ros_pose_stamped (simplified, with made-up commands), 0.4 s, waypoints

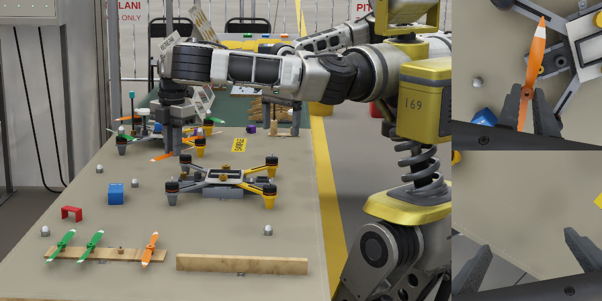R 465 3 95, 1 0 -100, 99 17 1, 96. L 427 385 105, -1 0 -100, -97 -25 1, 17. Base. Camera -1071 1308 619, 78 -56 -28, -59 -81 0
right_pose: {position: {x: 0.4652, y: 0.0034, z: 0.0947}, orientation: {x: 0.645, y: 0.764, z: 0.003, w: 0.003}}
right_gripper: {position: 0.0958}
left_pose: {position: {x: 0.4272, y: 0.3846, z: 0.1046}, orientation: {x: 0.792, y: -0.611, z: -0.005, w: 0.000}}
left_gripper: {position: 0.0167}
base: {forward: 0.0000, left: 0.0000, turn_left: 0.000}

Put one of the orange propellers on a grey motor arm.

right_pose: {position: {x: 0.4653, y: 0.0034, z: 0.0945}, orientation: {x: 0.645, y: 0.764, z: 0.003, w: 0.002}}
left_pose: {position: {x: 0.4958, y: 0.3113, z: 0.1064}, orientation: {x: 0.744, y: -0.669, z: -0.001, w: 0.000}}
left_gripper: {position: 0.0000}
